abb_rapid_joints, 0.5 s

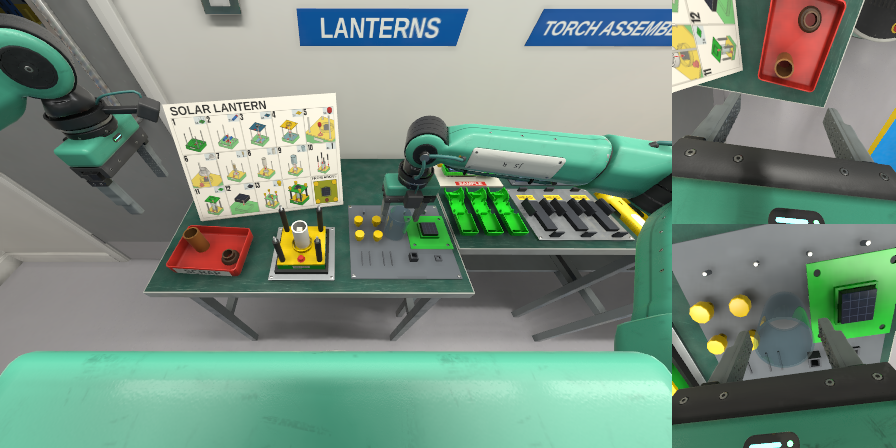R joints 92 44 -93 118 -90 88 -107, 497 -161 75, 0 0 -100, 1 -100 0, 72. L joints 103 73 -81 122 104 -105 -38, 446 361 216, 1 0 -100, -100 -1 -1, 90. Torso joints 529. Base. Head 0 52. Camera 130 1 513, 61 0 -79, 0 -100 0
T_ROB_R: MoveAbsJ [91.8,43.9,-92.8,117.8,-89.6,87.7,-106.6], vmax, fine, tool0;
T_ROB_R: g_MoveTo 71.8;
T_ROB_L: MoveAbsJ [102.7,72.7,-81.2,121.9,104.0,-105.2,-38.0], vmax, fine, tool0;
T_ROB_L: g_MoveTo 89.9;
Set_torso [528.9];
Set_base [0.0,0.0,0.0];
Set_head [0.1,51.9];

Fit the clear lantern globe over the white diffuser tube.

T_ROB_R: MoveAbsJ [91.8,43.9,-92.8,117.8,-89.4,87.8,-106.7], vmax, fine, tool0;
T_ROB_R: g_MoveTo 53.8;
